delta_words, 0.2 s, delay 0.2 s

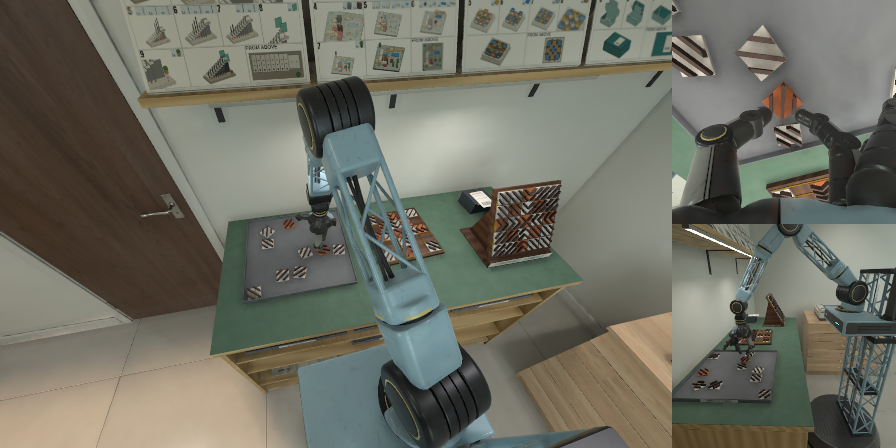R -62 852 689, 0 100 0, 21 0 98, 30, tips 0 -28 176, 30 124 157, 0 25 178, -30 125 157. Base. Head -14 47. Camera 920, 0 73 68, 100 0 0

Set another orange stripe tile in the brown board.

R down 7 away 1 tipaway 0 open 1t500500500i500500500m500500500r500499500
